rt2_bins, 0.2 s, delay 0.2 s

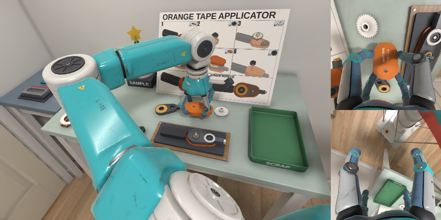R 287 43 152, 0 0 -100, 0 100 0, 126, tips 0 -73 123, 72 0 123, 0 72 123, -72 0 123. L 409 461 51, 0 1 -100, -47 -88 -1, 64, tips 0 38 123, 39 0 123, 0 -39 123, -39 0 123. Camera 17 249 465, 55 49 -68, 57 -81 -12

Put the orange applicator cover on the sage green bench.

0 128 128 128 128 128 128 0 128 128 128 128 128 128 128 128 128 128 128 128 128 128 116 128 128 128 155 128 128 128 128 128 128 128 128 128 128 128 128
